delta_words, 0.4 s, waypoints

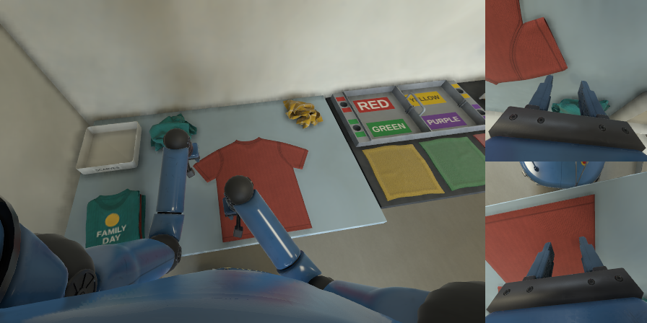R -10 744 251, 0 100 5, -99 1 -16, 48. L -211 750 479, -5 95 30, -99 0 -16, 48. Base. Head 6 58. Camera 848, 0 85 53, 100 0 0

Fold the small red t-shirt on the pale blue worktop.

R left 39 down 22 near 52 tipnear 3 close 4 L right 35 down 15 away 6 tipaway 4 close 4 B500500500
